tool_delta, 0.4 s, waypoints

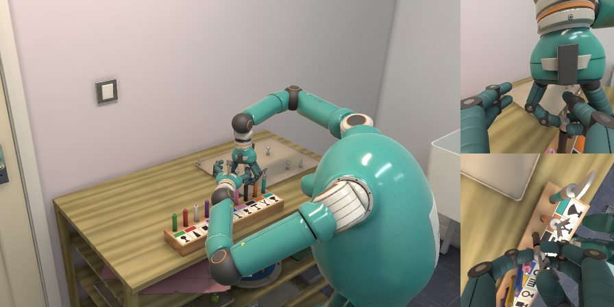R 78 862 1487, 9 100 -3, 92 -9 -37, 6, tips 0 -12 129, 12 12 130, -12 11 130. L 33 801 1493, 16 5 99, 98 7 -16, 80, tips 0 49 146, 12 -48 147, -12 -48 147. Base. Camera 977, 1 45 89, 100 -3 0

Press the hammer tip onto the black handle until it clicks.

R501500502501498500494t500504499i500495497m500497499 L496494529500500500501t500500500i500500500m500500500 B500500500
